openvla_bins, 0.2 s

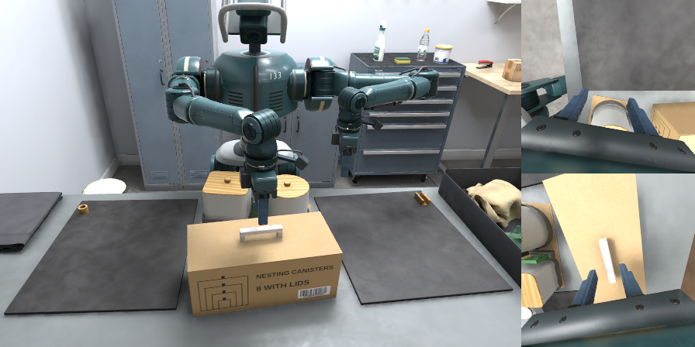R 1 89 819, 0 87 50, 17 49 -85, 40. L 250 -21 1099, 0 87 49, -11 49 -86, 69. Base. Camera 696, 0 -87 -49

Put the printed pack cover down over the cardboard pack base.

129 136 132 126 128 128 92 128 128 128 128 128 128 161 128 128 128
